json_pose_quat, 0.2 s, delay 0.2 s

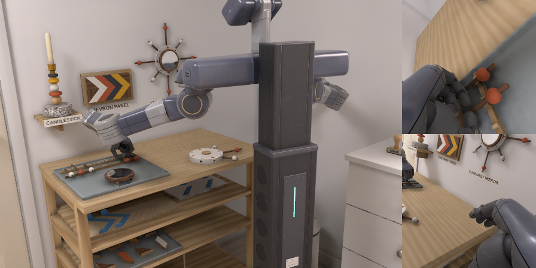R 545 -374 183, -7 59 -80, 64 64 42, 96, tips 15 -12 123, 21 106 124, 4 106 125, -13 107 122, -28 104 102. L 560 376 22, 15 -3 -99, -26 96 -7, 2, tips 17 -34 106, 18 -59 108, 7 -43 74, -9 -41 66, -21 -40 59. Base. Camera -1068 642 580, 90 -35 -27, -37 -93 -3
{"right": {"position": [0.545, -0.374, 0.183], "rotation": [0.138, -0.313, -0.896, -0.282], "gripper": 0.096, "thumb": [0.015, -0.012, 0.123], "index": [0.021, 0.106, 0.124], "middle": [0.004, 0.106, 0.125], "ring": [-0.013, 0.107, 0.122], "little": [-0.028, 0.104, 0.102]}, "left": {"position": [0.560, 0.376, 0.022], "rotation": [0.072, -0.132, 0.988, -0.024], "gripper": 0.002, "thumb": [0.017, -0.034, 0.106], "index": [0.018, -0.059, 0.108], "middle": [0.007, -0.043, 0.074], "ring": [-0.009, -0.041, 0.066], "little": [-0.021, -0.040, 0.059]}, "base": [0.000, 0.000, 0.000]}

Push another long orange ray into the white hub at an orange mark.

{"left": {"position": [0.561, 0.375, 0.011], "rotation": [0.073, -0.131, 0.988, -0.022], "gripper": 0.000, "thumb": [0.017, -0.035, 0.106], "index": [0.018, -0.055, 0.108], "middle": [0.006, -0.043, 0.074], "little": [-0.022, -0.040, 0.059]}}
